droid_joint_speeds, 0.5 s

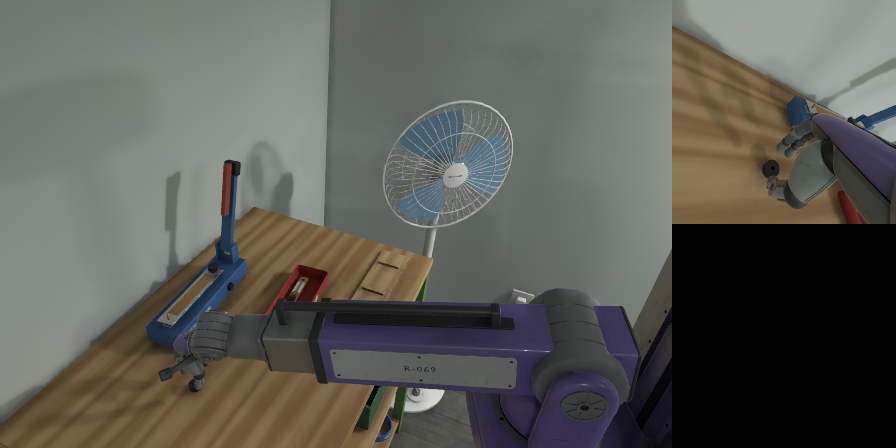R joints 8 80 59 -29 -53 54, 679 -150 45, 0 0 -100, 65 -76 0, 36, tips 14 22 122, 24 73 123, 7 73 123, -8 31 78, -18 32 70. Torso joints 646. Base. Camera 385 493 860, 3 -83 -56, -100 -6 4

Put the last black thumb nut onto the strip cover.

[0.00, 0.00, 0.000, 0.01, 0.01, -0.01, 0.61, 0.000, 0.000, 0.000, 0.000, 0.000, 0.000, 0.000, 0.000, 0.000, 0.000, 0.000, 0.000, 0.000, 0.000, 0.000, 0.000, 0.000, 0.000, 0.000]
